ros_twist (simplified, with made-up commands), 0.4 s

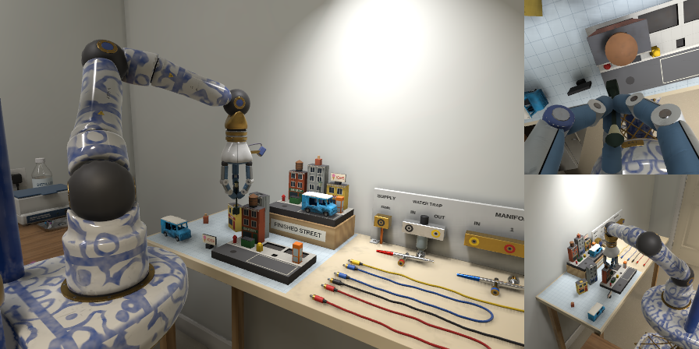R 453 42 975, -1 1 -100, -68 -73 0, 0, tips 0 -6 147, 8 5 147, -7 5 147. Base. Camera -205 -575 1206, 77 61 -19, 62 -78 1

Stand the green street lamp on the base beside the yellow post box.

twist: {linear: {x: -0.035, y: -0.209, z: -0.056}, angular: {x: 0.00, y: 0.00, z: 0.00}}
gripper: {position: 0.000}
thumb: {thumb_x: 0.000, thumb_y: 0.000, thumb_z: 0.000}
index: {index_x: -0.001, index_y: 0.004, index_z: 0.002}
middle: {middle_x: 0.000, middle_y: 0.000, middle_z: 0.000}
cmd_vel: {linear: {x: 0.000, y: 0.000}, angular: {z: 0.000}}
